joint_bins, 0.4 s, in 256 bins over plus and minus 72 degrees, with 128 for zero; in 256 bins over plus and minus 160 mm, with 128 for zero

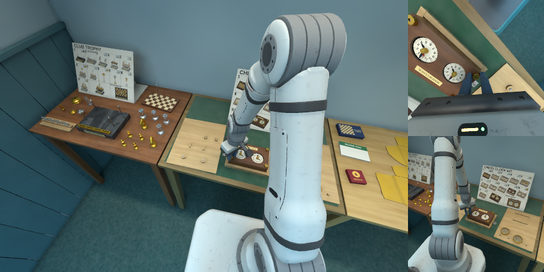R joints -19 32 129 0 19 -26, 437 132 66, -1 0 -100, -71 70 0, 19. Torso joints 520. Base. Camera -3 166 764, 60 13 -79, 21 -98 0

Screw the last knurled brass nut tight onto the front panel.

128 128 128 127 127 44 44 128 128 128 128
